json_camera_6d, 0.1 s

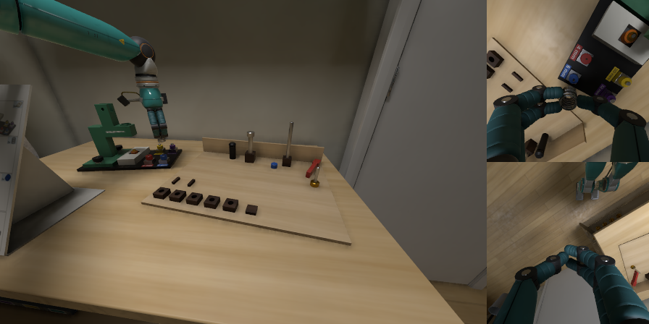R 352 -28 -98, 0 90 44, -80 -27 53, 0, tips 0 -7 145, 12 3 146, -12 3 146. L -272 -82 534, 3 92 40, -50 -33 80, 16, tips 0 19 129, 12 -14 130, -12 -14 131. Base. Head 37 26. Camera 268, 0 -90 -44
{"right": {"position": [0.352, -0.028, -0.098], "rotation": [-0.599, 0.352, -0.719, -0.801, -0.269, 0.535], "gripper": 0.000, "thumb": [0.000, -0.007, 0.145], "index": [0.012, 0.003, 0.146], "middle": [-0.012, 0.003, 0.146]}, "left": {"position": [-0.272, -0.082, 0.534], "rotation": [-0.863, 0.227, -0.451, -0.505, -0.331, 0.797], "gripper": 0.016, "thumb": [0.000, 0.019, 0.129], "index": [0.012, -0.014, 0.130], "middle": [-0.012, -0.014, 0.131]}, "base": [0.000, 0.000, 0.000], "head": [0.644, 0.454]}

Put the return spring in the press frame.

{"right": {"position": [0.352, -0.028, -0.099], "rotation": [-0.599, 0.352, -0.719, -0.801, -0.268, 0.535], "gripper": 0.000, "thumb": [0.000, -0.006, 0.145], "index": [0.012, 0.002, 0.146], "middle": [-0.012, 0.002, 0.146]}, "left": {"position": [-0.318, -0.115, 0.536], "rotation": [-0.800, 0.264, -0.539, -0.599, -0.303, 0.741], "gripper": 0.002, "thumb": [0.000, 0.016, 0.127], "index": [0.012, -0.009, 0.128], "middle": [-0.012, -0.010, 0.129]}, "base": [0.000, 0.000, 0.000], "head": [0.644, 0.454]}
